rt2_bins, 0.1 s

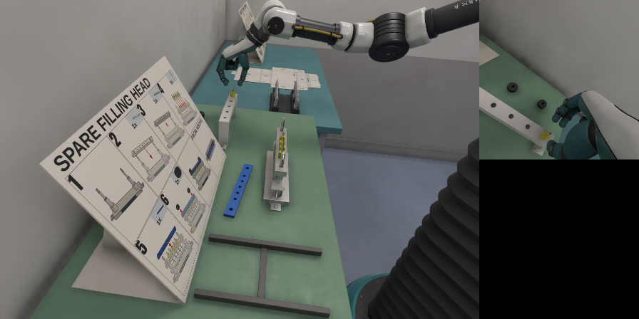R 493 -667 131, 0 0 -100, 87 -50 0, 28, tips 15 25 124, 24 68 125, 6 68 125, -10 40 66, -22 39 60. Base. Camera 834 154 470, -34 -73 -59, -92 38 6

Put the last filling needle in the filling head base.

0 128 128 124 128 128 128 180 128 128 128 128 128 128 128 128 128 128 128 128 128 128 128 128 128 128
